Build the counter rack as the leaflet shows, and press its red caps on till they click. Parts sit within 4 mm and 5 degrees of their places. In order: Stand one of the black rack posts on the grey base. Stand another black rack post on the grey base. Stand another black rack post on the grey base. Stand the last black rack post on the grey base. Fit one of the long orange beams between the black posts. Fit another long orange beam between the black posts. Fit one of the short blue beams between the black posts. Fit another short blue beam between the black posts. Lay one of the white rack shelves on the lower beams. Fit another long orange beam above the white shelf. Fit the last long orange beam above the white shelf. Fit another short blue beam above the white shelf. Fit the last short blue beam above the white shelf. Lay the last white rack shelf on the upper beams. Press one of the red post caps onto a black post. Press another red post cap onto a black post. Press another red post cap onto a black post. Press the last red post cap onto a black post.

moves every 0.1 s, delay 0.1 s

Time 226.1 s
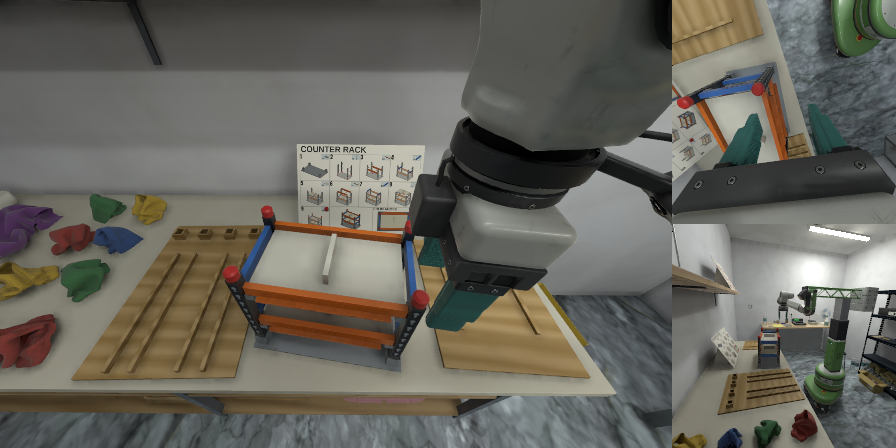C543 R524555277500600501484501401060e608510265 E500543

R491479480
R495489489
hold
hold
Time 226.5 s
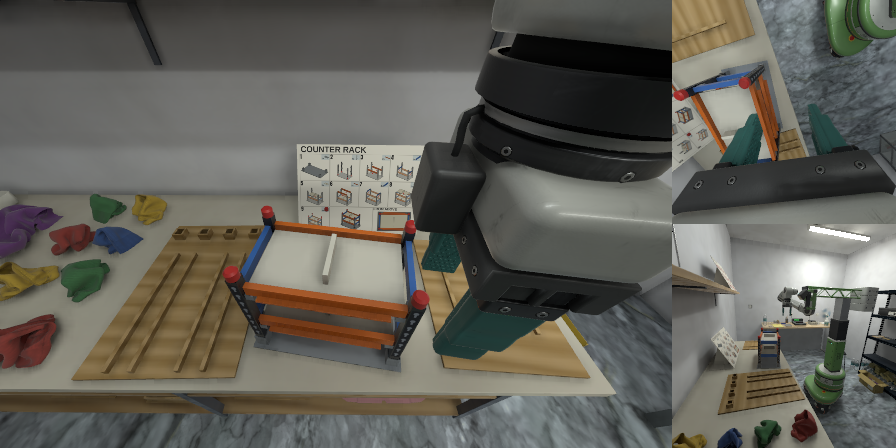C543 R522549272500600501484500401060e606505264 E500543

hold
hold
hold
hold
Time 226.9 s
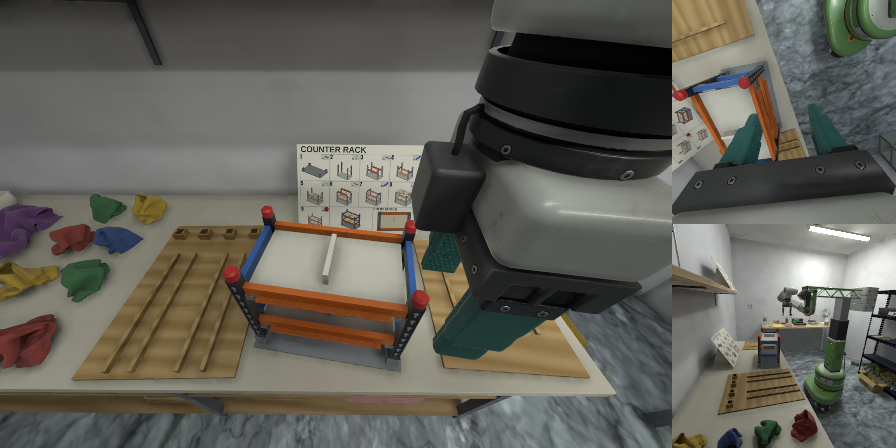C543 R522549272500600500484500401060e606505264 E500543

hold
hold
hold
hold
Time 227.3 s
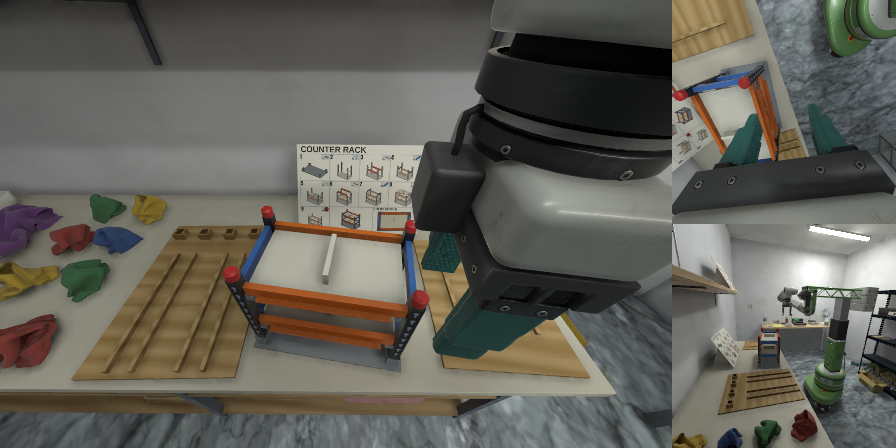C543 R522549272500600500484500401060e606505264 E500543

done
